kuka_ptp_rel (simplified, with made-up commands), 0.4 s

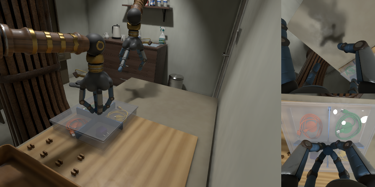R joints 45 57 -113 110 49 -84 26, 523 -102 78, 3 -3 -100, 66 75 0, 25, tips 0 -24 178, 23 0 178, 1 21 178, -21 0 178. L joints 63 84 -122 127 65 -69 -108, 480 276 176, 0 -1 -100, 100 3 0, 90, tips 0 55 179, 146 0 157, 0 -55 179, -143 0 160. Torso joints 513. Base. Camera 950 -591 483, -37 81 -45, 89 44 7

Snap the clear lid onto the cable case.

R: PTP_REL {A1 0.52, A2 -0.03, A3 0.15, A4 -0.54, A5 0.70, A6 0.57, A7 -0.98}
R: GRIP(10.5)
